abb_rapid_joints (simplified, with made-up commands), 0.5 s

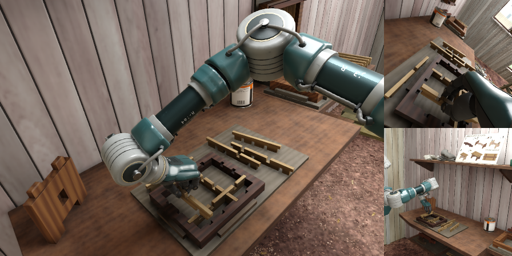R joints 106 17 -122 90 -84 103 -11, 520 -111 76, 2 -7 -100, -20 -98 7, 5, tips 14 37 125, 24 57 126, 7 57 125, -10 43 56, -22 42 51. Torso joints 554. Base. Camera 203 200 544, 54 -64 -55, -80 -60 -9
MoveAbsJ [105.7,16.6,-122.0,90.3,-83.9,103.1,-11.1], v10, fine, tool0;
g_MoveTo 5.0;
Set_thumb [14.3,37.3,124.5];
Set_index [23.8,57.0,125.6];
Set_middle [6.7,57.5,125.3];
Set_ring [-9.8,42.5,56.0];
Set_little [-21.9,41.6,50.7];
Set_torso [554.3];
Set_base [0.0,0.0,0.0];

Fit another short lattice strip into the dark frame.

MoveAbsJ [104.5,16.1,-122.9,90.5,-85.7,102.0,-10.3], v30, fine, tool0;
g_MoveTo 0.0;
Set_thumb [15.7,50.3,120.4];
Set_index [22.9,50.3,122.8];
Set_middle [6.1,51.3,122.6];
Set_ring [-10.0,42.0,56.3];
Set_little [-21.5,41.6,50.6];
Set_base [0.1,-0.1,0.0];
